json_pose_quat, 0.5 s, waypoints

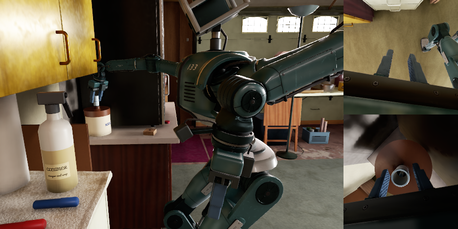R 572 -602 207, 27 -20 -94, -58 -81 0, 49. L 157 461 189, 16 -5 -99, -34 -94 0, 32. Base. Camera 278 844 462, -11 -96 -24, -99 11 -1
{"right": {"position": [0.572, -0.602, 0.207], "rotation": [0.054, 0.938, -0.302, 0.163], "gripper": 0.049}, "left": {"position": [0.157, 0.461, 0.189], "rotation": [0.013, 0.981, -0.173, 0.084], "gripper": 0.032}, "base": [0.000, 0.000, 0.000]}

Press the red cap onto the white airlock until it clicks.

{"right": {"position": [0.536, -0.590, 0.251], "rotation": [0.051, 0.940, -0.294, 0.167], "gripper": 0.070}}
